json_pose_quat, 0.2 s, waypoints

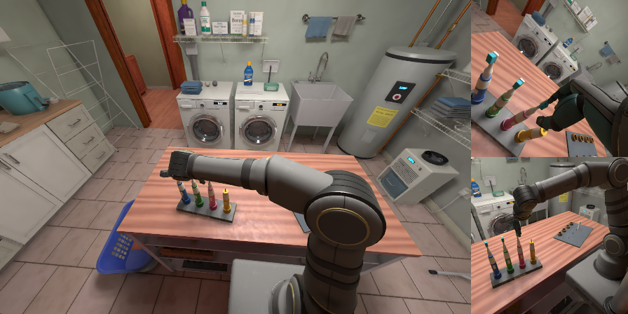R 378 309 272, 4 0 -100, 99 -13 4, 18, tips 12 21 105, 11 67 106, 5 36 63. Base. Camera 19 165 723, 73 6 -68, 9 -100 0
{"arm": {"position": [0.378, 0.309, 0.272], "rotation": [0.011, 0.751, 0.660, 0.015], "gripper": 0.018, "thumb": [0.012, 0.021, 0.105], "index": [0.011, 0.067, 0.106], "middle": [0.005, 0.036, 0.063]}, "base": [0.000, 0.000, 0.000]}

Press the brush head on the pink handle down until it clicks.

{"arm": {"position": [0.378, 0.308, 0.261], "rotation": [0.001, 0.752, 0.659, 0.001], "gripper": 0.013, "index": [0.013, 0.056, 0.106], "middle": [0.005, 0.036, 0.062]}}
